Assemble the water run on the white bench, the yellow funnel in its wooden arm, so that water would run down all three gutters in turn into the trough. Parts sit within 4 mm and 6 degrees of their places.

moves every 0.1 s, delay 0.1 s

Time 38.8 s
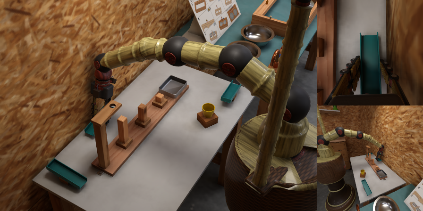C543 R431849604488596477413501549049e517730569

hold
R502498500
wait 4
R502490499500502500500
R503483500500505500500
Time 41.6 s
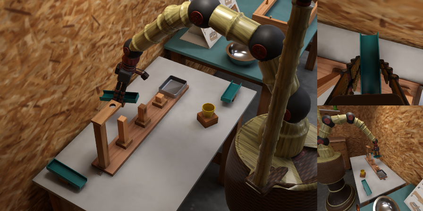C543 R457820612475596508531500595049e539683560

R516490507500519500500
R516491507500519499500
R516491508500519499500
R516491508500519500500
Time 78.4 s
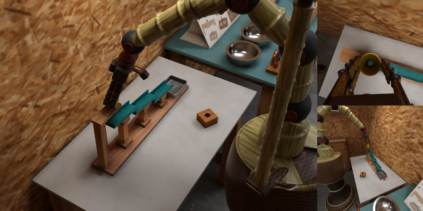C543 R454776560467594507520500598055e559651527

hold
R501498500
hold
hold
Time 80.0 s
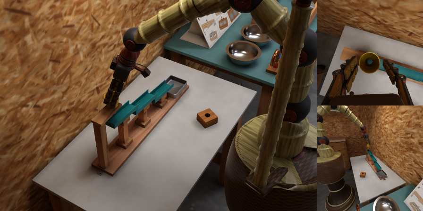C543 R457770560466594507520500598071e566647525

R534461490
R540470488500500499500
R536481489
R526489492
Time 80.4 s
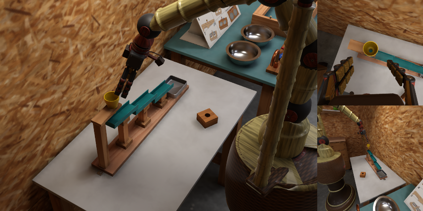C543 R472756555466594507520500598100e584640519

R514496496
hold
hold
hold
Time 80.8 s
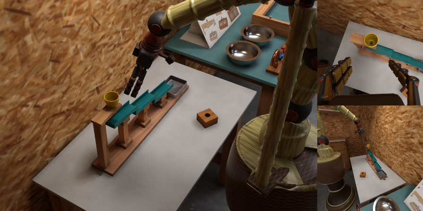C543 R476754554467594507520500598100e586639518

R503497499
hold
hold
R502497499
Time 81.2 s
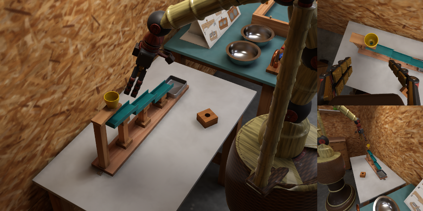C543 R477754554467594507520500598100e587639518

hold
hold
hold
hold
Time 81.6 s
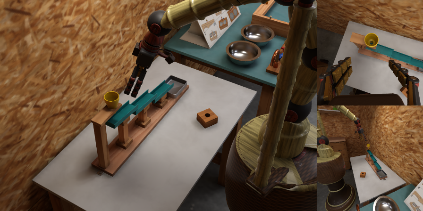C543 R477754553467594507520500598100e587639518

hold
hold
hold
hold
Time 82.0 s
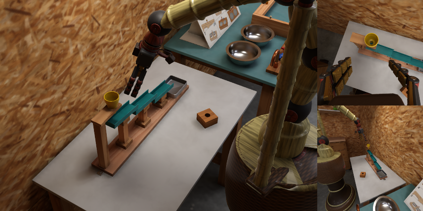C543 R477754553467594507520500598100e587639518

hold
hold
hold
hold
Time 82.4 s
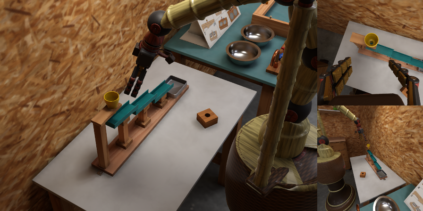C543 R477754553467594507520500598100e587639518

done
